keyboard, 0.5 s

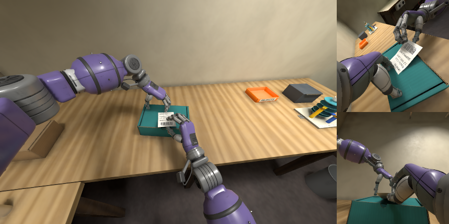R 4 363 286, -62 33 71, 18 -82 54, 23, tips 15 26 124, 21 64 125, 4 64 125, -13 65 122. L -56 385 398, -7 100 2, -99 -8 8, 71, tips 15 -4 124, 21 -91 125, 4 -89 126, -13 -90 121. Base. Head 0 46. Camera 476, 0 72 69, 100 0 0

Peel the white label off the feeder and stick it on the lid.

R> d98 r28 s19 k7 j1 z38 thumb 1 -21 -1 index 0 15 0 middle 0 15 0 ring 0 14 0 L> index 0 1 0 middle 0 -1 -1
